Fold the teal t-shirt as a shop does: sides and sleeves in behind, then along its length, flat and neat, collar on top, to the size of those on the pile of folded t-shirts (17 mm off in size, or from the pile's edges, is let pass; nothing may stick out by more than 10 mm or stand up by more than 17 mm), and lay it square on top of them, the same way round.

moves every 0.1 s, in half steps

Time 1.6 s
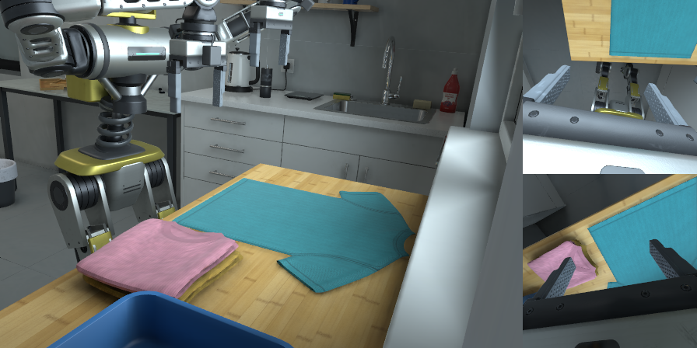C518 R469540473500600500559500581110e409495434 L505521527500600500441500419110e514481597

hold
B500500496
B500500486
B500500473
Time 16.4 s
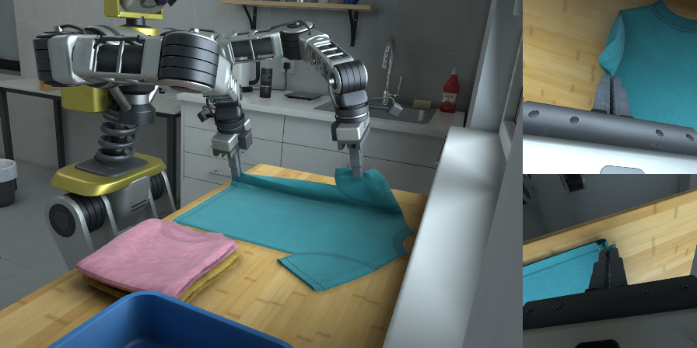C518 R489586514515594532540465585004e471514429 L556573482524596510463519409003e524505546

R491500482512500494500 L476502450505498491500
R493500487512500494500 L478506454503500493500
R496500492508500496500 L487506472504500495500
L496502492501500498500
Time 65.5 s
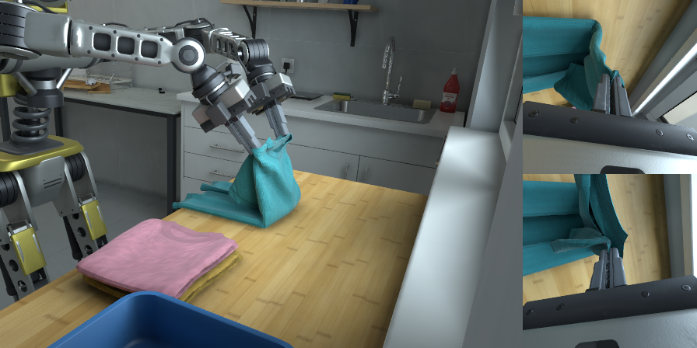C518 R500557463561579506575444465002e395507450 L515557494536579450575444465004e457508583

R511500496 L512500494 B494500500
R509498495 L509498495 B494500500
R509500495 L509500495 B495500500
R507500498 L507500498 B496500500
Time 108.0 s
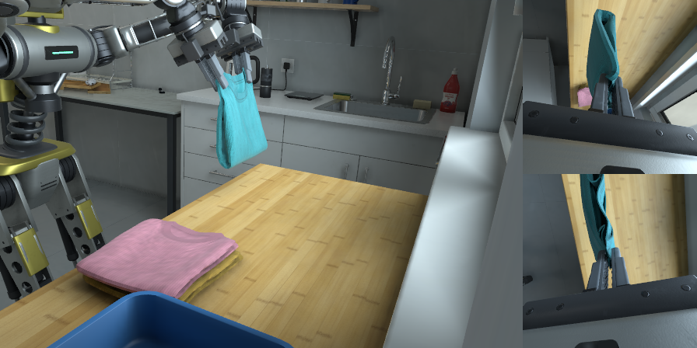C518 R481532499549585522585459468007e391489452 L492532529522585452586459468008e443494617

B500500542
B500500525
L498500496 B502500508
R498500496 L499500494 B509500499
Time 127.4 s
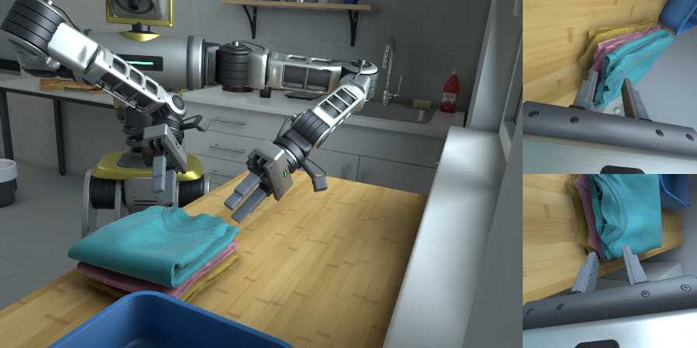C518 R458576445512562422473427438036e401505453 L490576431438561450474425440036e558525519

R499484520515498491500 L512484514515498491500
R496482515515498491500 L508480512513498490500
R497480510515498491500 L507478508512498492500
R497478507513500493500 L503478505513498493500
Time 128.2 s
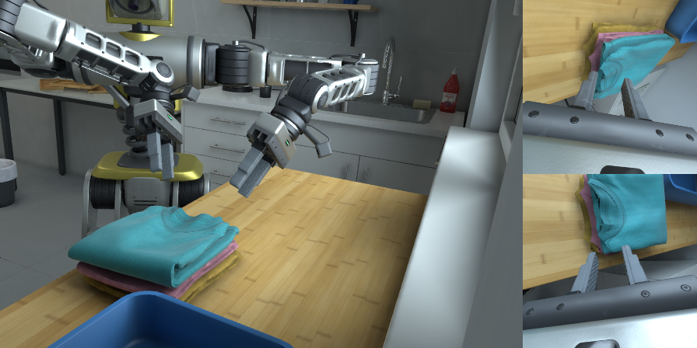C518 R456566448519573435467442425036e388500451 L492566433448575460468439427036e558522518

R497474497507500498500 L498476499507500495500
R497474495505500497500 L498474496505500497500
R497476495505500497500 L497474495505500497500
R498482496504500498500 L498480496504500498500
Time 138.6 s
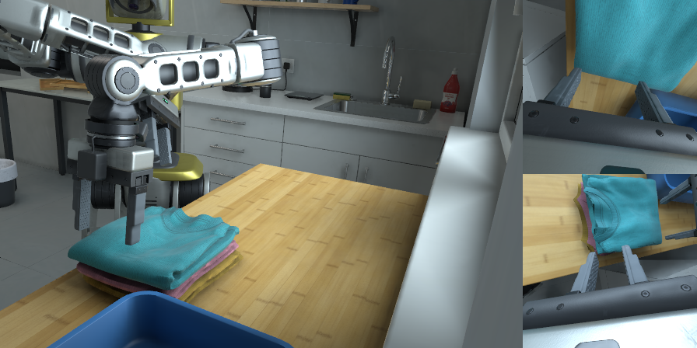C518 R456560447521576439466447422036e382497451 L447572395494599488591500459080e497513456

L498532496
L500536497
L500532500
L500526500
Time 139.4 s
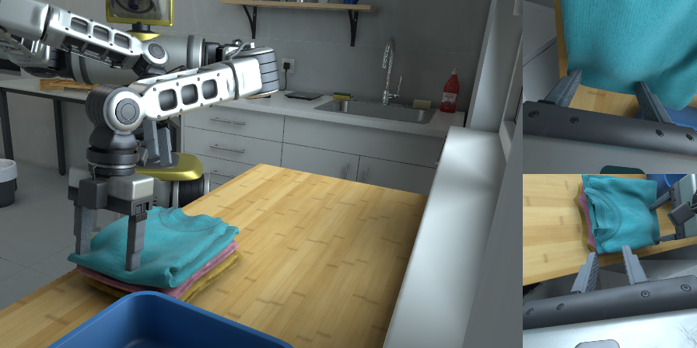C518 R456560447521576439466447422036e382497451 L447582394494599488591500459080e497518456

hold
hold
L500490500
L500476500
L500464500
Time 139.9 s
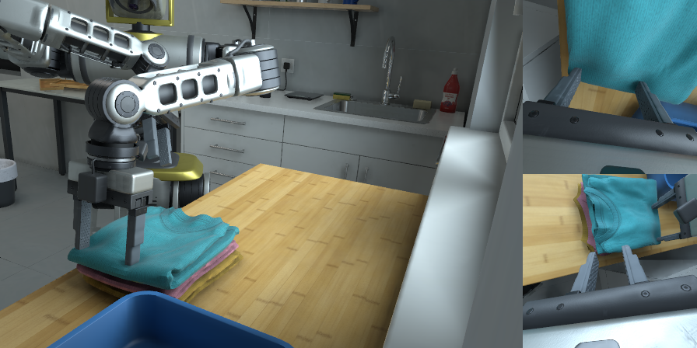C518 R456560447521576439466447422036e382497451 L447579394494599488591500459080e497517456

L506456502
L519458508
L533466516e538470513
L548476520
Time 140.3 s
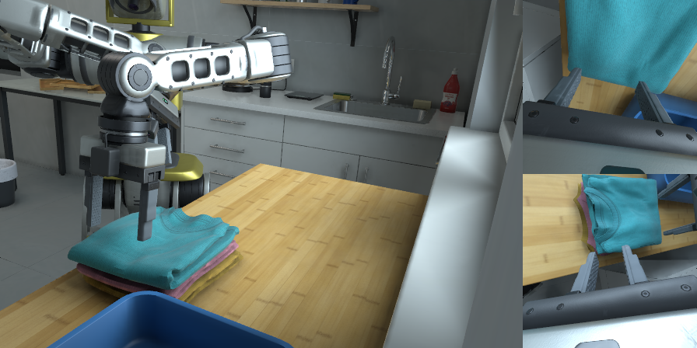C518 R456560447521576439466447422036e382497451 L452571397494599487591500459080e502512457

L557488522
L551500520
L536508516
L517508508
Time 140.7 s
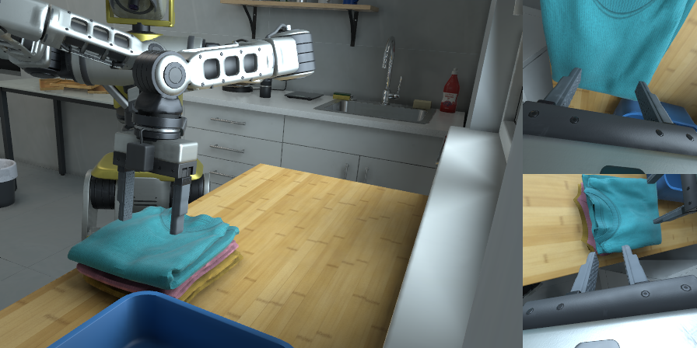C518 R456560447521576439466447422036e382497451 L462571401494599487591500459080e512510461

hold
L500502500
hold
L500502500500500500509
L501510496
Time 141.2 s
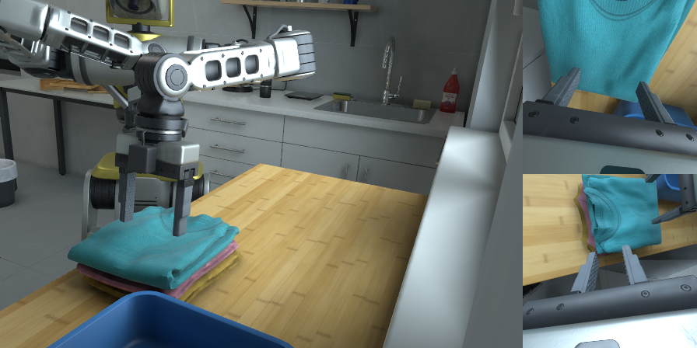C518 R456560447521576439466447422036e382497451 L462571401494599488591500459089e513510461

L503522493
L503530493
L502532494
L500530497
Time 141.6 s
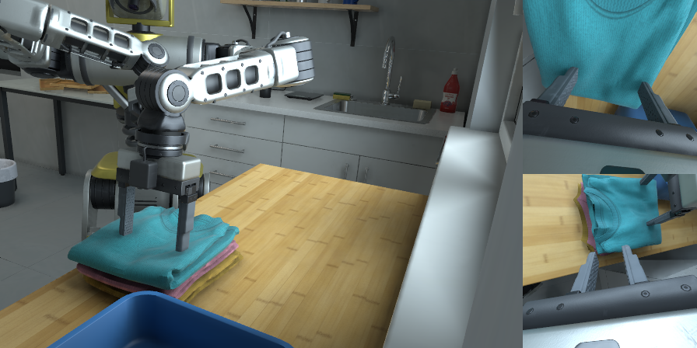C518 R456560447521576439466447422036e382497451 L463577399494599488591500459089e512513461

L498526499
L500522500
L501518498
hold
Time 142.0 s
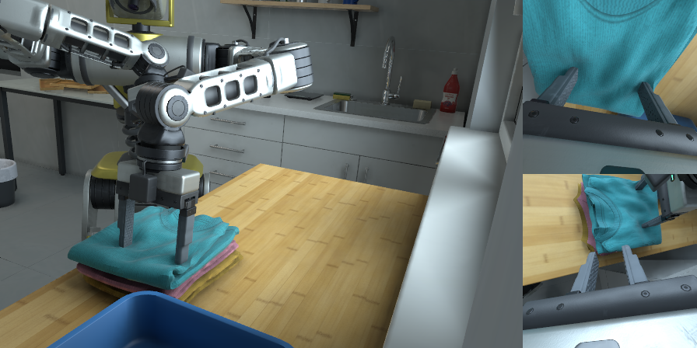C518 R456560447521576439466447422036e382497451 L463581399494599488591500459089e512516460

hold
hold
hold
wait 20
L503494500
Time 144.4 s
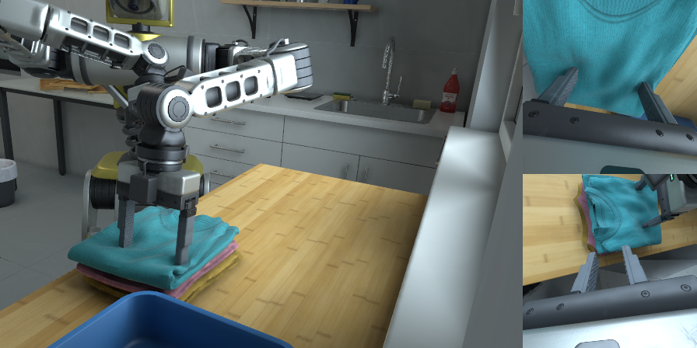C518 R456560447521576439466447422036e382497451 L463581399493599488591501459089e512516460

L501478498
L500464500
L496456502
L493456505
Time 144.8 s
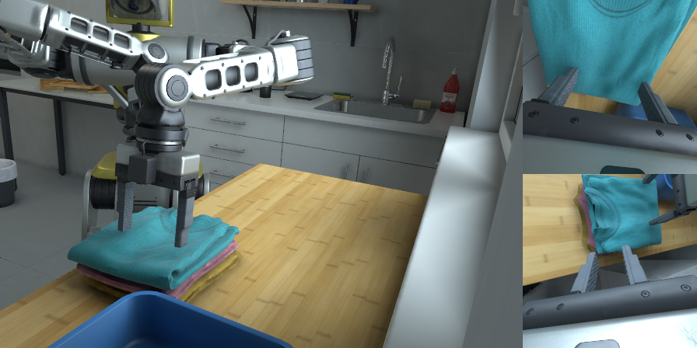C518 R456560447521576439466447422036e382497451 L462573400494599488591500459089e512513461

L489460507
L488468511
L489478514
L494490508
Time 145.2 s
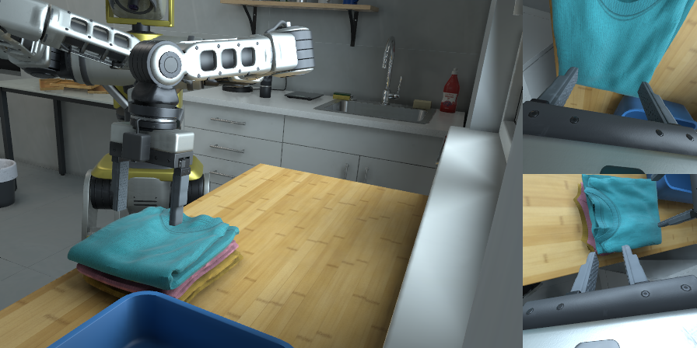C518 R456560447521576439466447422036e382497451 L460567402494599487591500459089e512509461

hold
L500500500
hold
L500500503
L502498514
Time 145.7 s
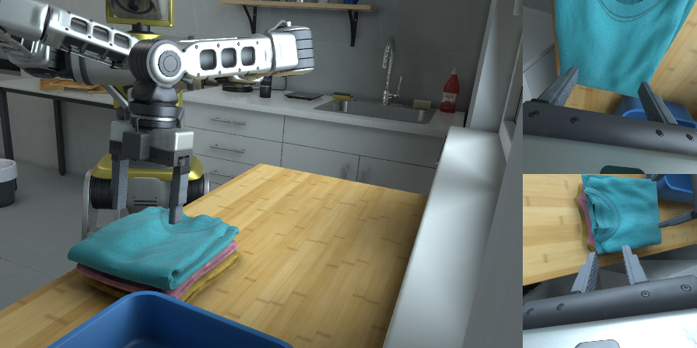C518 R456560447521576439466447422036e382497451 L460567403494599488591500459089e512509462

L503496525
L508498535
L512500540
L510502536
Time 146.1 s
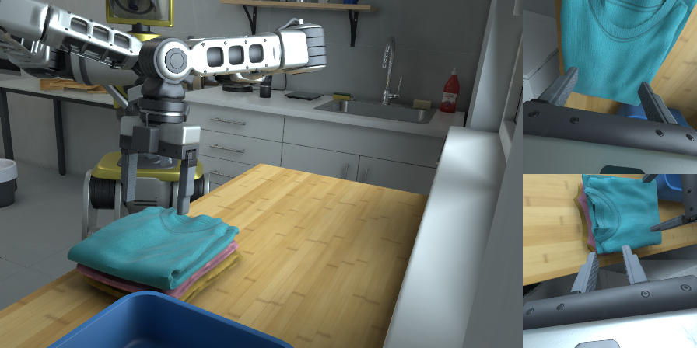C518 R456560447521576439466447422036e382497451 L462567410494599487591500459089e518507464

L506504525
L503504512
hold
hold
hold
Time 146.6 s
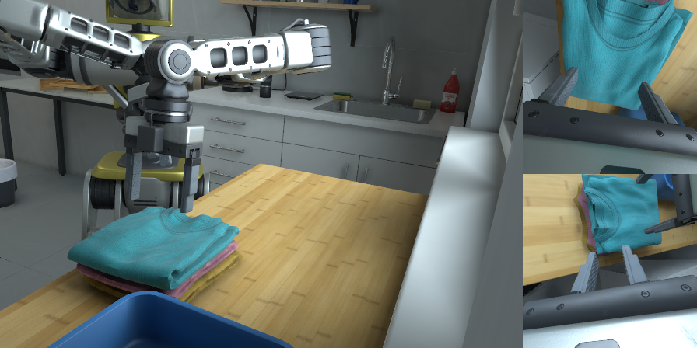C518 R456560447521576439466447422036e382497451 L462567413494599487591500459089e521507466

L489502501500500500460
L478506502500500500460
L466512504500500500460
L458520505500500500481
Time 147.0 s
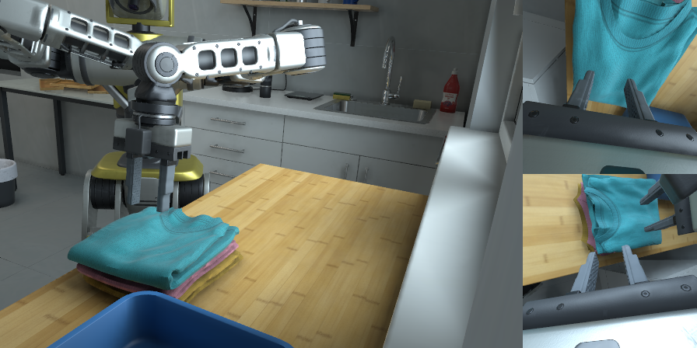C518 R456560447521576439466447422036e382497451 L457569413494599487591500459035e518508464

L463526504
L473530502
L484532500e488508493
L493534499
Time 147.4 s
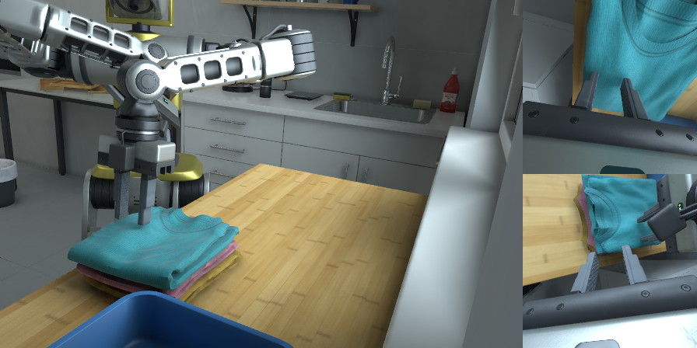C518 R456560447521576439466447422036e382497451 L451576414495599488591500459034e513510462

L498530499
L500528500
L500524500
L500520500
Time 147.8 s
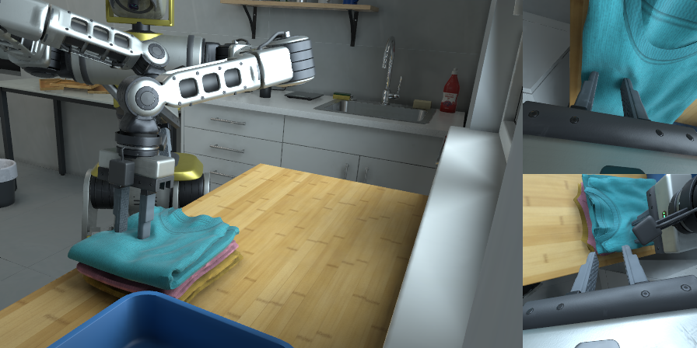C518 R456560447521576439466447422036e382497451 L451581414494599487591500459034e513513461

L500512500
hold
hold
L502506501
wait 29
L500492500
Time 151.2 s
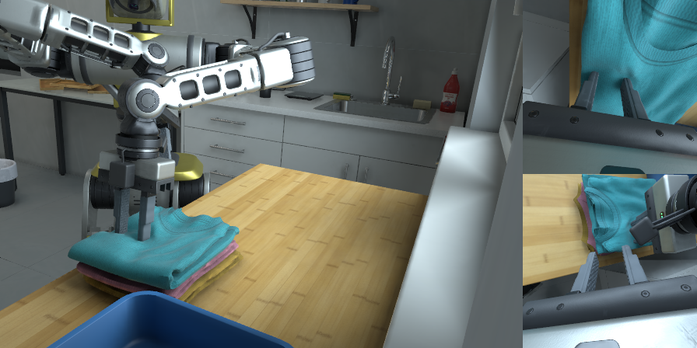C518 R456560447521576439466447422036e382497451 L451582414494599487591500459034e513513461

L500476500
L500464500
L500456497
L498456493
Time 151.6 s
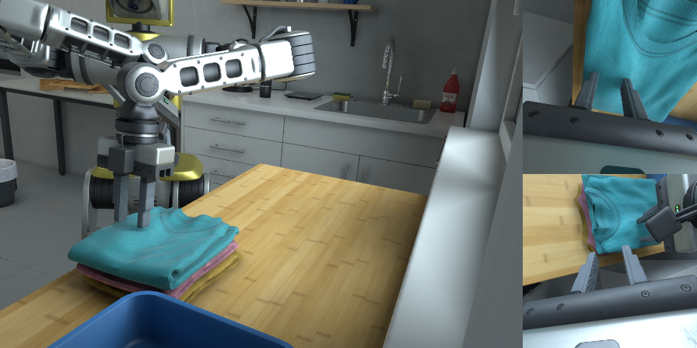C518 R456560447521576439466447422036e382497451 L451575413494599487591500459034e513510461

L496460489
L495470483
L492478481
L494488488
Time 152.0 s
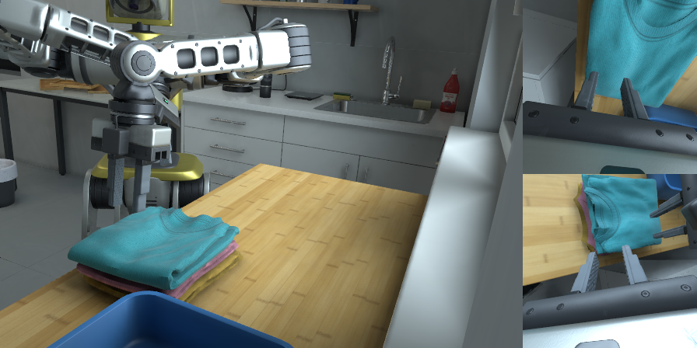C518 R456560447521576439466447422036e382497451 L450568410494599488591500459034e510507461

hold
hold
L493500487
L486498473
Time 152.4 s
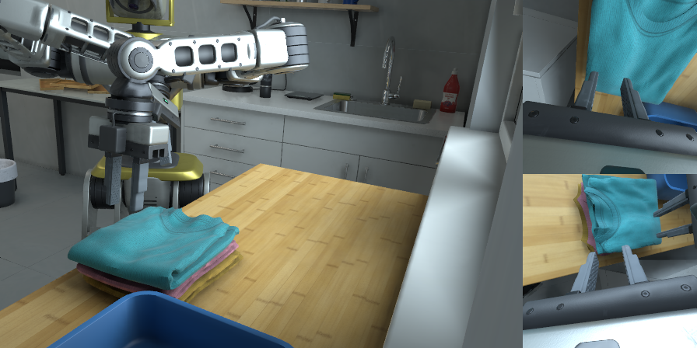C518 R456560447521576439466447422036e382497451 L449567409494599487591500459034e509507460

L479500462
L476504460
L479510465
L483514473
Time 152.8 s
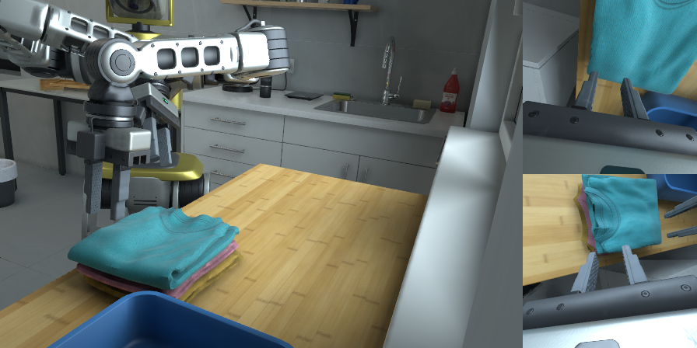C518 R456560447521576439466447422036e382497451 L445568400494599488591500459034e500510457

L491508485
hold
L500500500
hold
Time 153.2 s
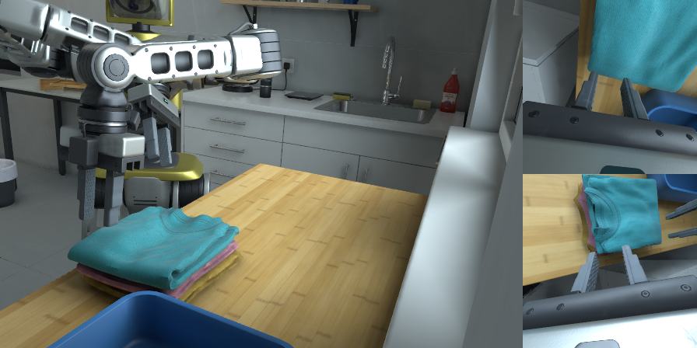C518 R456560447521576439466447422036e382497451 L443569399494599488591500459034e497511457

L500502500500500500513
L502512507
L506526512
L508534512
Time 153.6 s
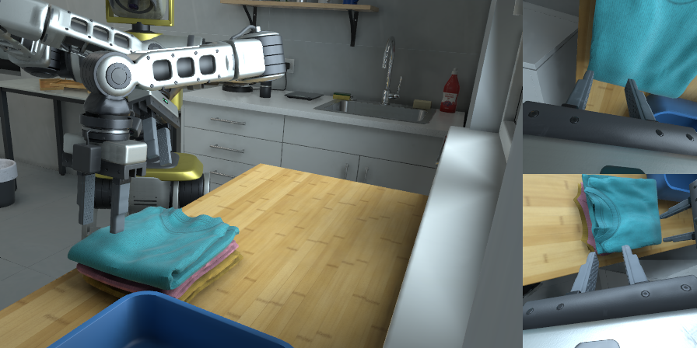C518 R456560447521576439466447422036e382497451 L444573400494599488591500459047e499512457

L505534509
L501534506
L500534503
L502530501
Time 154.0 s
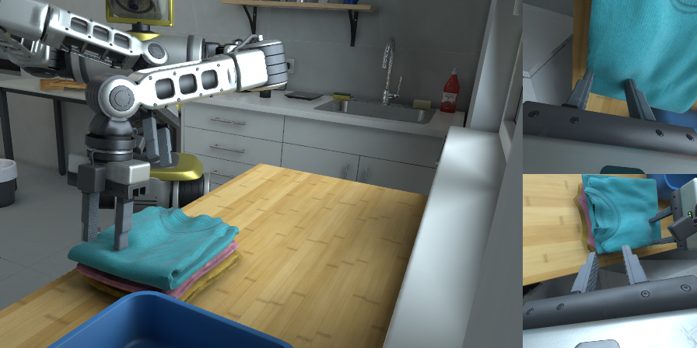C518 R456560447521576439466447422036e382497451 L445580401494599488591500459047e500515457

L500524500
L500516500
L500512500
hold
L502512501
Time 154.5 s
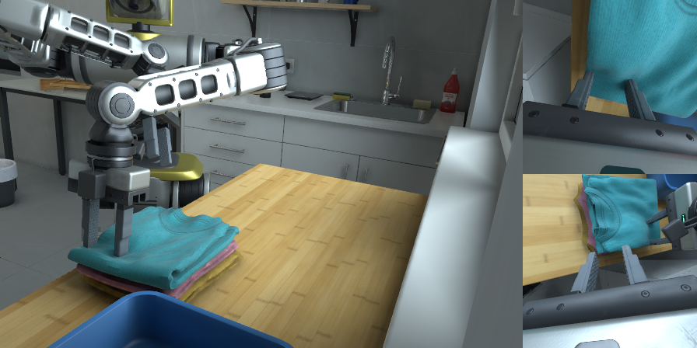C518 R456560447521576439466447422036e382497451 L444582401495599487591500459047e500516457

hold
hold
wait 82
L500494500
L501478498
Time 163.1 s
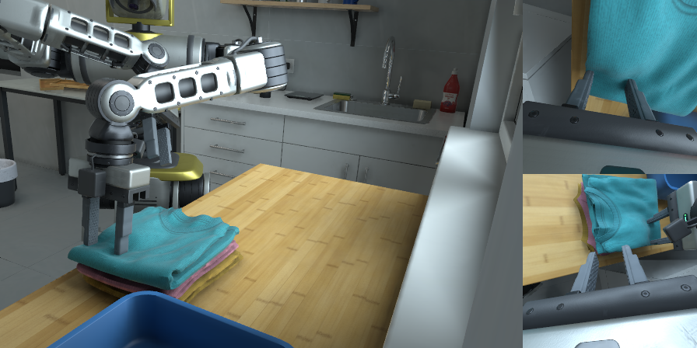C518 R456560447521576439466447422036e382497451 L445580401495599487591500459047e500516457

L501464498
L498452499
L498450499
L500454497
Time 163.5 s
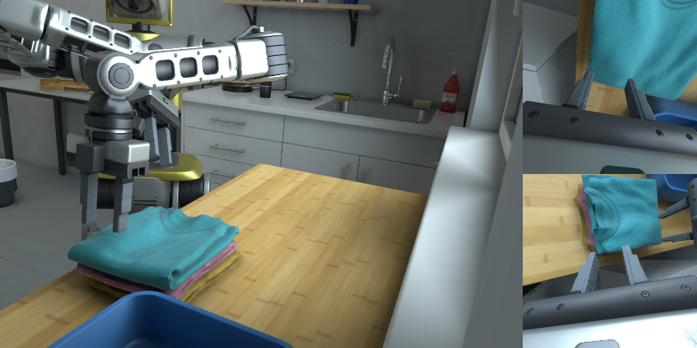C518 R456560447521576439466447422036e382497451 L445571401494599488591500459047e500512457

L503462497
L501472498
L500484500
hold
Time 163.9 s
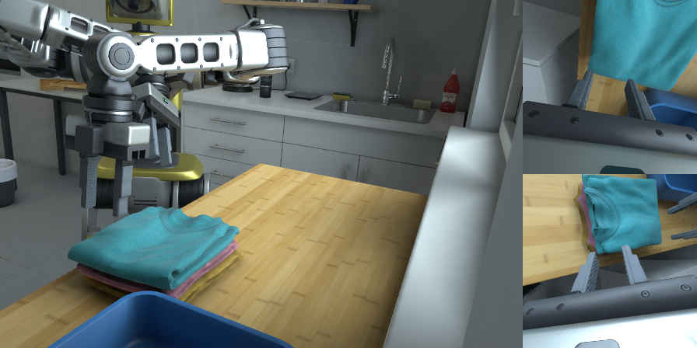C518 R456560447521576439466447422036e382497451 L445565401494599487591500459047e500509458

hold
hold
L512496504500500500540
L524490509500500500540e525486510
L537486517500500500540
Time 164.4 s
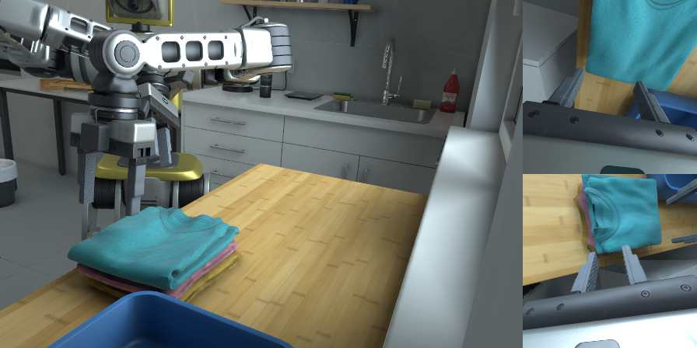C518 R456560447521576439466447422036e382497451 L447564402494599487591500459087e503507458

L547488522500500500523
L547492522
L537496517
L521498509
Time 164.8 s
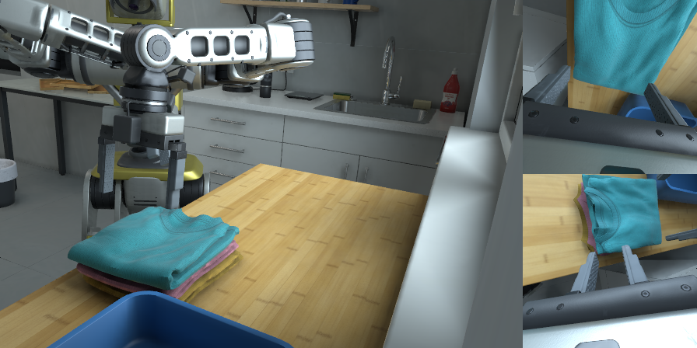C518 R456560447521576439466447422036e382497451 L457562406494599487591500459110e513506462

hold
hold
hold
L502502494500506500500
L504506485502514501500
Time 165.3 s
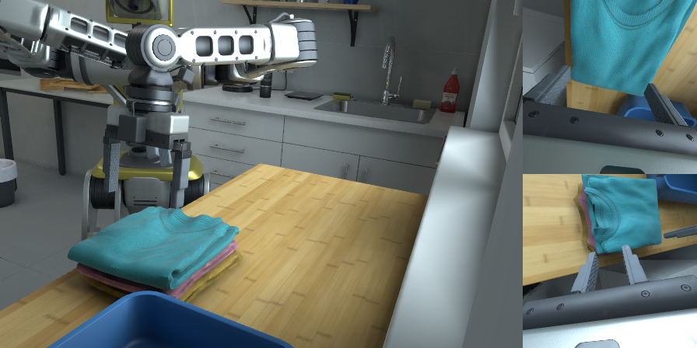C518 R456560447521576439466447422036e382497451 L458562406494599487590500457110e513506463

L503510477503520500500
L503512474503524500500
L504516473503528500500
L504522473502528501500
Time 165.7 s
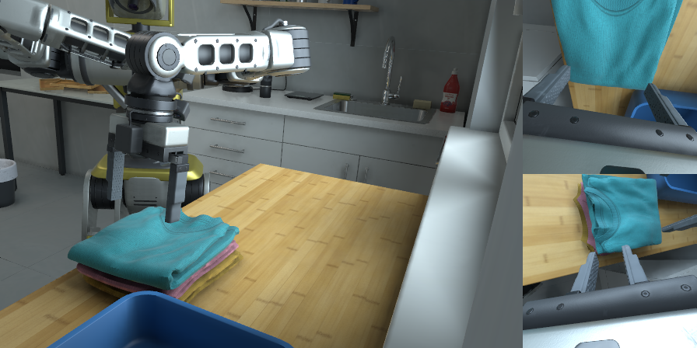C518 R456560447521576439466447422036e382497451 L459565400492599491581501442110e510509460

L503528474502528501500
L505530478501526498500
L503530484501520498500
L502528491501514498500
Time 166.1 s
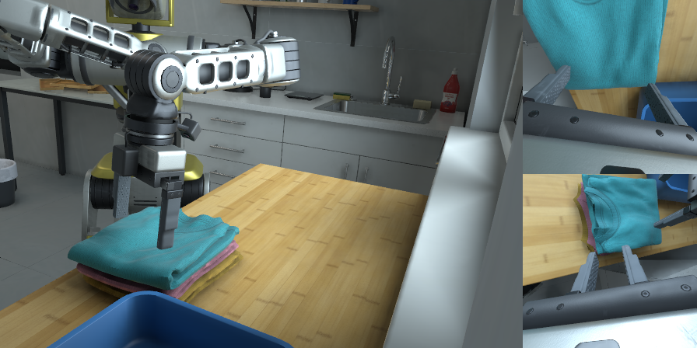C518 R456560447521576439466447422036e382497451 L459571396491599494569502427110e506514458

L501530496
L501532498
L500532500
L500528500
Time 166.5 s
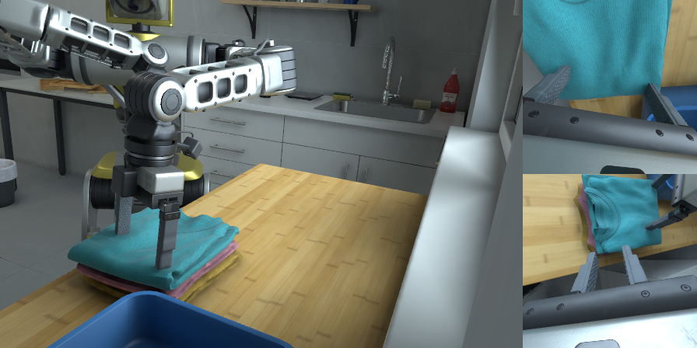C518 R456560447521576439466447422036e382497451 L459578395491599495567502425110e505517458

L500526500
L500522500
L500516500
L500514500
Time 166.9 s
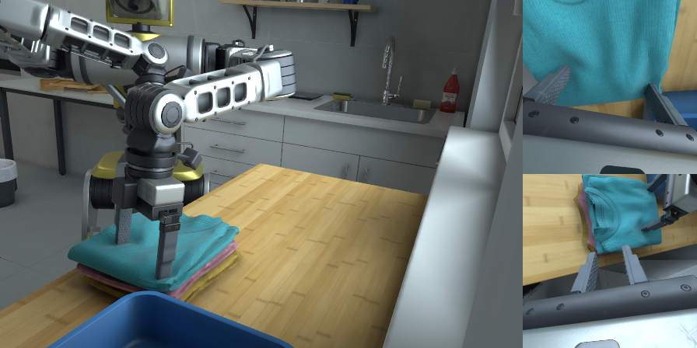C518 R456560447521576439466447422036e382497451 L459582395491599495567502426110e505519458

hold
hold
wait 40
L500496500
L500480500
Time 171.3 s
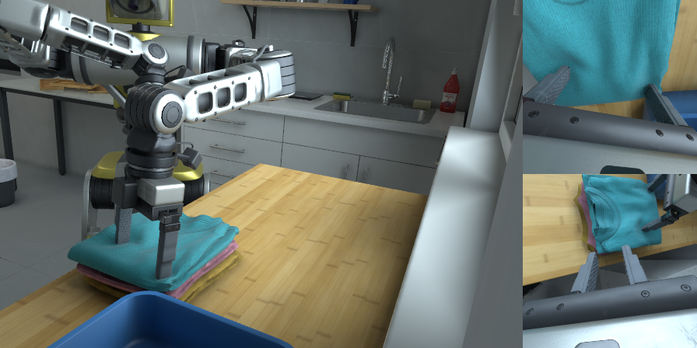C518 R456560447521576439466447422036e382497451 L459581395491599495567503425110e505519458

L501464498
L500450500
L500444503500494500500
L502446501500488500500
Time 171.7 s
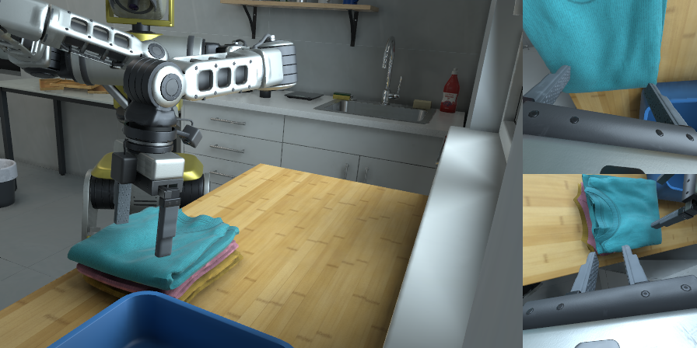C518 R456560447521576439466447422036e382497451 L459571395491599495568502427110e505514458

L503452503498484499500
L505462507498484499500
L503478505498490499500
hold
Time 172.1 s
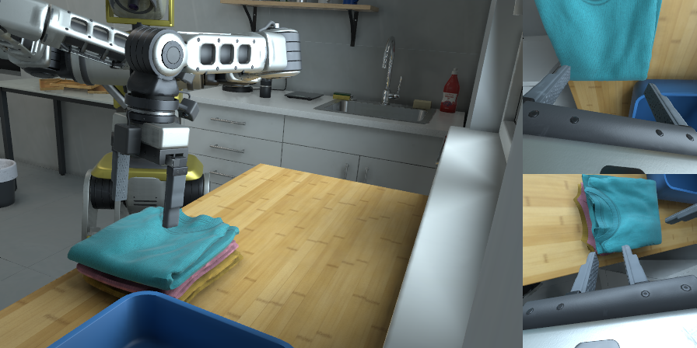C518 R456560447521576439466447422036e382497451 L460563396492599493575501434110e506510459

hold
hold
L507486508499496502500
L515474520496492502500
